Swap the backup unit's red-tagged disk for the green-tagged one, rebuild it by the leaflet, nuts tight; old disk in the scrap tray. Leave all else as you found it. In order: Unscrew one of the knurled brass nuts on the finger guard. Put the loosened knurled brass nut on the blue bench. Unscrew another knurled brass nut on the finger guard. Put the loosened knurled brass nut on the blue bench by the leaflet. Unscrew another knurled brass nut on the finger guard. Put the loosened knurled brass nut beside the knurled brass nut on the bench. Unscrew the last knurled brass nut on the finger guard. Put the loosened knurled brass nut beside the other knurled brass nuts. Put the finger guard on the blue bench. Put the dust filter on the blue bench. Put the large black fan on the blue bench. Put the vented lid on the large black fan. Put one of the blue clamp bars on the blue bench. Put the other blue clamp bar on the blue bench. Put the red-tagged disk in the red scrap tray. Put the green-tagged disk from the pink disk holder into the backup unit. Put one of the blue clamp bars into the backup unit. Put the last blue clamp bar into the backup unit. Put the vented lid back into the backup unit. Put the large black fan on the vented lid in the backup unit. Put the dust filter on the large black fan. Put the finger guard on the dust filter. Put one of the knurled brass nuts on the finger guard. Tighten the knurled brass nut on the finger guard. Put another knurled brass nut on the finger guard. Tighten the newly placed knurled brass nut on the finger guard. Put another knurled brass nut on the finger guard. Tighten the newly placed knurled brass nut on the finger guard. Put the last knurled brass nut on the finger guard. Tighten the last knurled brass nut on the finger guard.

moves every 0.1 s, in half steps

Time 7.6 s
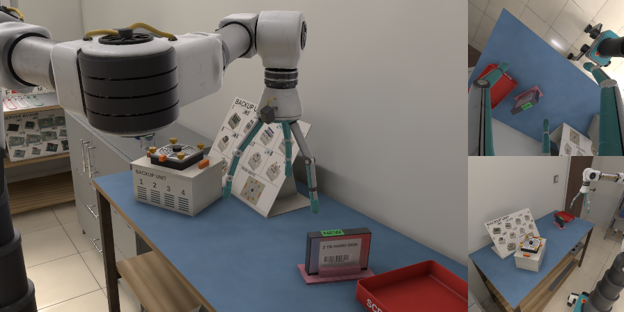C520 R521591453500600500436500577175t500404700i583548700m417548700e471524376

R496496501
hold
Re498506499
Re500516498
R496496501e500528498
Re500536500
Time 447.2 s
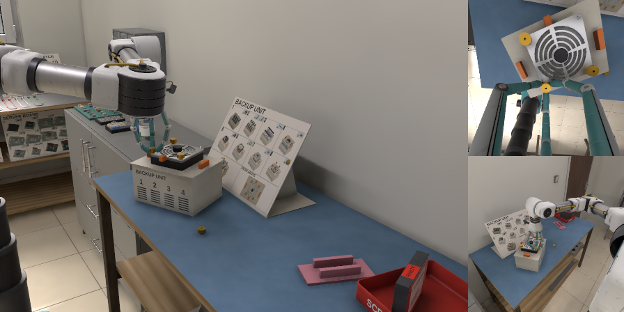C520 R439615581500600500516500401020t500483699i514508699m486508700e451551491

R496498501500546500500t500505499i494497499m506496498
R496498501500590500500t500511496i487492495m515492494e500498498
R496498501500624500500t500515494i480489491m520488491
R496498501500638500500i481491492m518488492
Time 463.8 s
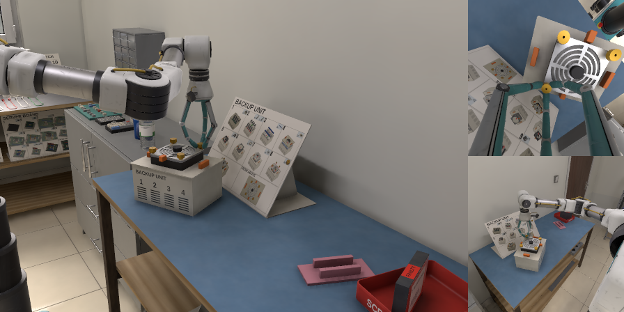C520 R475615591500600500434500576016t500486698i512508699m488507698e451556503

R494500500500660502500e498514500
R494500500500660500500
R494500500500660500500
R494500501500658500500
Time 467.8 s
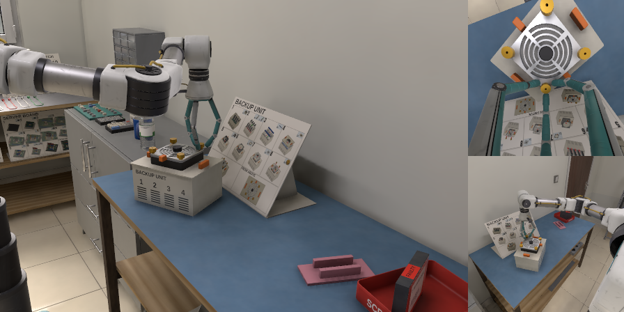C520 R475615591500600500513500599028t500479699i518510699m482510699e451553503

R498496499500342498500
R498496499500340498500
R498496500500340498500
R496498501500340500500e501486498
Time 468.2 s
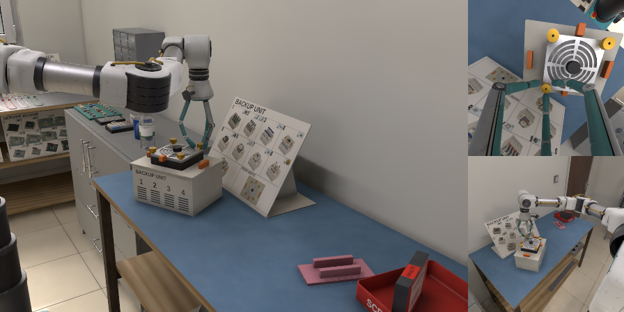C520 R475615591500600500440500580028t500479699i518510699m482510699e452552502

R496498501500340500500
R496498501500340500500
R496496501500340500500
R496498501500340498500
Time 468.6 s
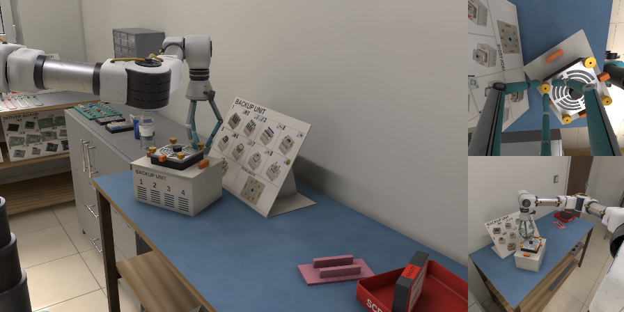C520 R475615591499600500400499491028t500479699i518510699m482510699e452550502

R496498501500340498500
R496498501500340498500e501488496
R498496500500340500500
R498496500500348500500
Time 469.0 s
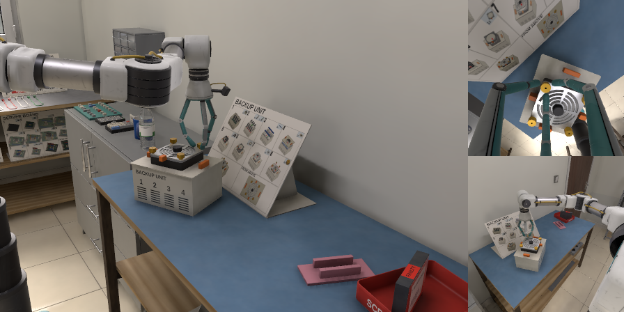C520 R475615591500600500445500417028t500479699i518510699m482510699e452548502

R498498500500390500500
hold
hold
R496498501500494500500
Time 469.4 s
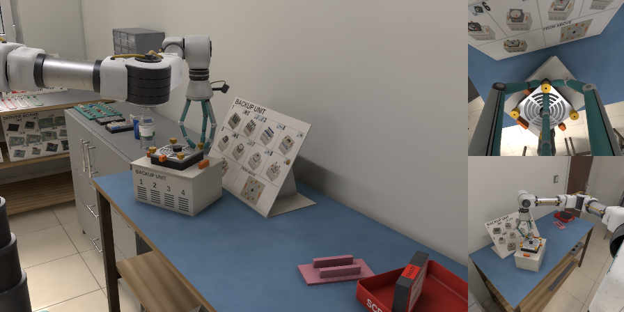C520 R475615591500600500479500402028t500479699i518510699m482510699e452548502

hold
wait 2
Rt500504500i496498500m503498500
R498496500500502500500
Rt500504500i496498500m503498500
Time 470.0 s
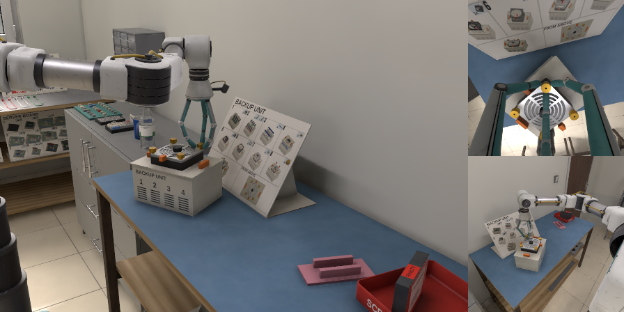C520 R475615591500600500479500402022t500482699i515509699m485509699e452548502

R498496500500510500500t500501500
R496498501500552500500t500505498i492495497m507496497
R496498501500600500500t500510497i487492495m513493495
R496498501500636500500t500507498i489494496m510494497e500504498
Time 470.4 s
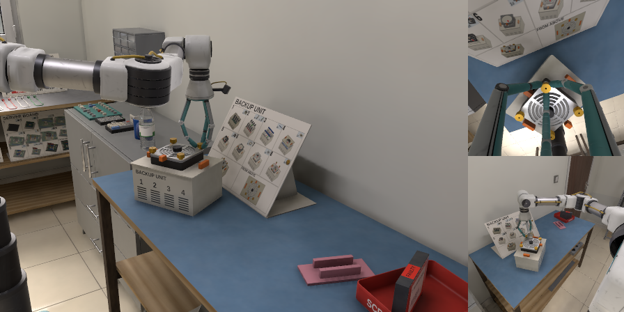C520 R475615591499600500457500410017t500485698i513507699m488508698e452548503

R496496501500652500500t500508498i488494496m510492497
R496496501500658500500t500510497i486493495m511491496
R496496501500660500500t500511496i484492493m513490494
R498496500500660500500t500513496i482491493m515489494e500506498
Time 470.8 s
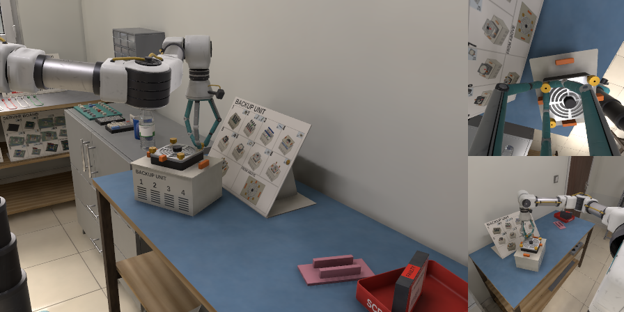C520 R475615591499600500403500474016t500485698i512507699m488508699e452549502

R498496500500660500500m515489493
R498496500500660500500
R496496501500660500500
R496496501498660500500
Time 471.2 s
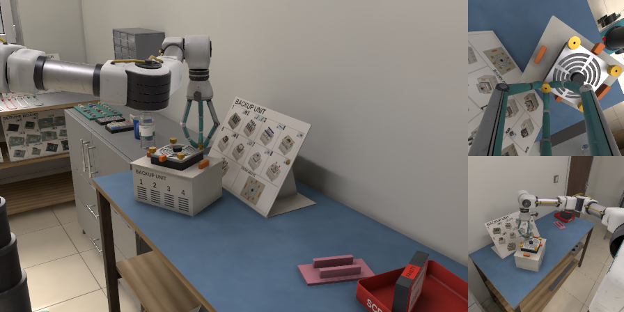C520 R475615591500600501419500559015t500486698i512507699m488508699e452551502

R496496499500660500500e499510502
R498496499500660500500
R498496499500658500500
R498496499500658500500e498512500
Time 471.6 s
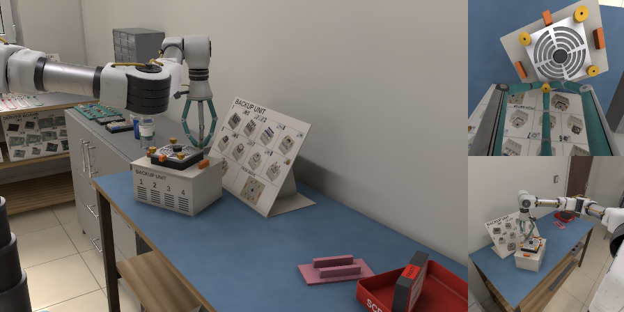C520 R475615591500600500496500600015t500486698i511508699m488508699e451553503

R496496499500660500500
R496496499500660500500
R496496499500660500500i484489493m515488493e498510500
R496496499500660500500
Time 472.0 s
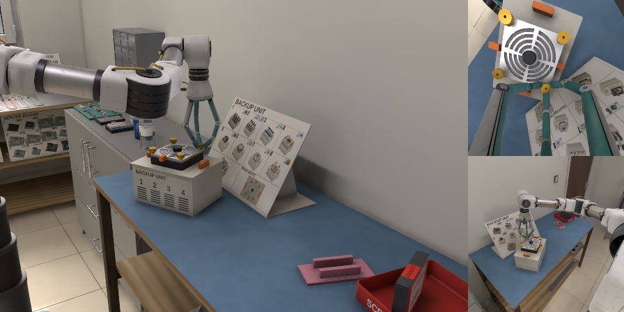C520 R475615591500600500575500566016t500486698i512508699m488508699e451555503

R496496499500660500500
R496496499500660500500
R496496499500660500500e498512499
R496496501500660500500
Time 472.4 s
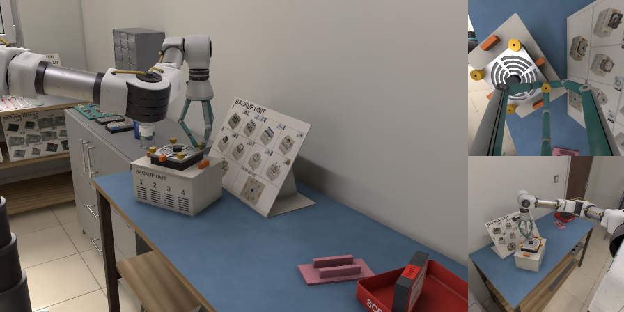C520 R475615591500600500598500482015t500486698i512507699m488508698e451557504

R496496501500660500500
R496496501500658500500
R496496501500650500500i483491493m514487493
R496496501500610498500
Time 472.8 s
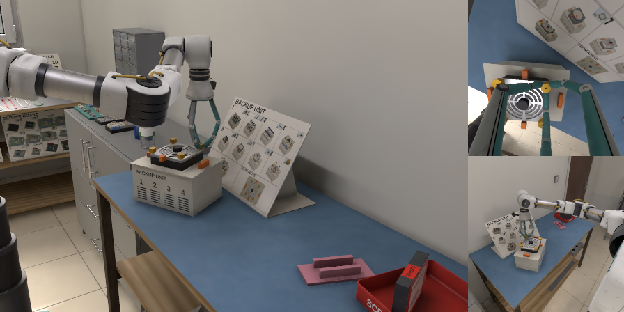C520 R475615591499600500549500413015t500486698i512507699m488507698e450560505

hold
R496496501500524498500
hold
hold
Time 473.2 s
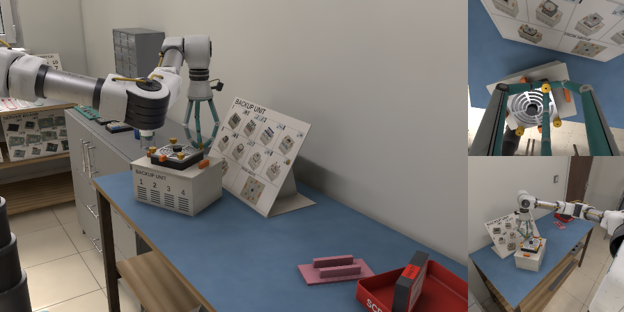C520 R475615591500600500523500403015t500486698i512508699m488507698e450561505

hold
Rt500506498i492495497m508494497
R496496501500490500500t500499500i500500501m500500501
R496496501500450500500i501500500m499500500e503488495
R496496501500402500500t500499500i501501500m499501500
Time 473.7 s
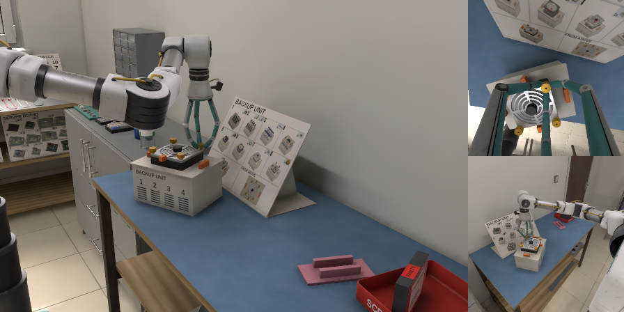C520 R475615591500600500530500405019t500484699i513509700m486508699e450561505

R496498501500364500500t500498500i501500499m498501499
R496498501500346500500t500497500i502500500
R496498499500342500500i502500500e504482493
R496496499500340500500t500499500i502501500m499501500
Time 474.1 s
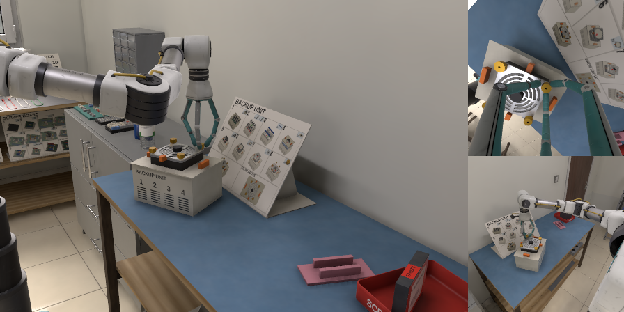C520 R475615591500600500589500455024t500481699i515509699m485509698e451558504

R498496500500340500500i502501500m498501501
R496498501500340500500
R498498500500342500500t500499501i501500500e503484495
R498498500500342500500i501500500
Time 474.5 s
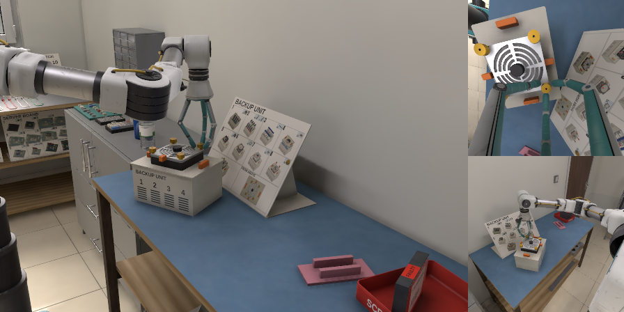C520 R475615591500600500591500541027t500480699i517510699m483510699e451556503

R498496500500340500500m499501500
R498498500500340500500t500499500
R496498501500340500500e501488498
R496498501500340498500
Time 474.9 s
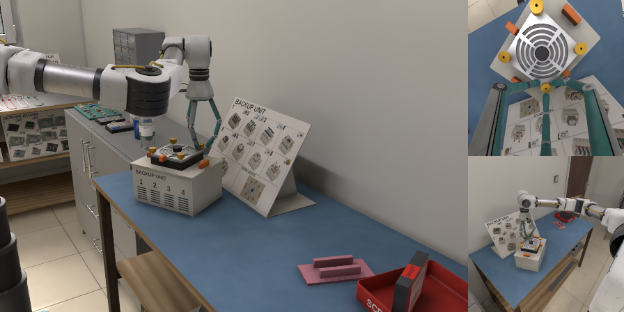C520 R475615591500600500525500597029t500479700i518510699m482511699e451553503

R496496499500340498500
R496498499500340498500
R498498500500340500500e502488500
R498498500500342500500
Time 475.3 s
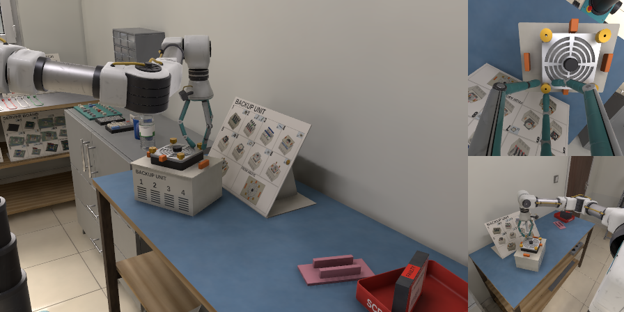C520 R475615591500600500440500580029t500479700i518510699m482511699e452552502

R498496500500342500500
R496496501500340500500
R496496501500340500500e502488500
R496498501500340498500
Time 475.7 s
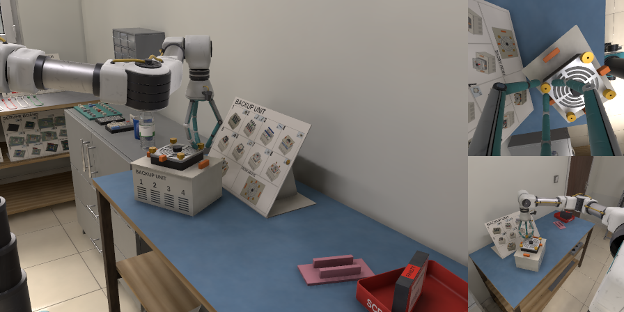C520 R475615591499600500400499503029t500479700i518510699m482511699e452550503

R496498501500340498500
R496498501500340498500
R498496500500340500500e501488496
R498496500500348500500
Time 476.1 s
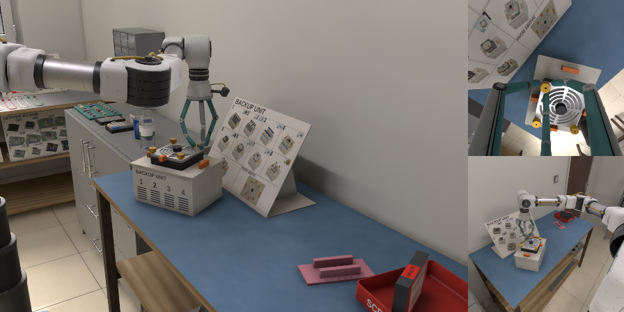C520 R475615591500600500436500424029t500479700i518510699m482511699e452548503

R498496500500390500500
hold
hold
R496498501500494500500
